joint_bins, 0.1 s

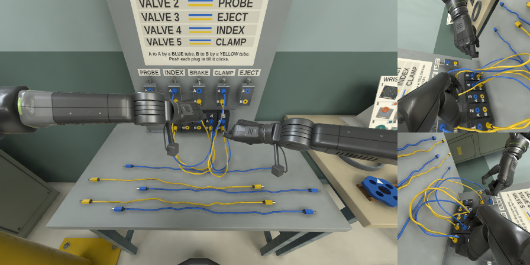R joints 110 58 -115 118 57 -22 -5, 519 -148 166, 63 1 -77, 19 97 16, 13, tips 17 27 107, 17 67 108, 6 43 74, -10 40 66, -21 39 60. L joints 113 35 -104 114 52 -46 21, 533 32 237, 61 13 -78, -35 93 -12, 13, tips 17 -27 107, 18 -67 108, 6 -43 74, -10 -41 66, -21 -39 59. Torso joints 263. Base. Head 0 38. Camera 112 -1 560, 75 0 -66, 0 -100 0

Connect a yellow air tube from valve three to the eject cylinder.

119 128 136 137 107 106 151 34 128 128 128 128 128 128 128 128 128 128 128 128 128 128 128 126 137 124 136 120 121 136 35 128 128 128 128 128 128 128 128 128 128 128 128 128 128 128 130 128 128 128 128 128
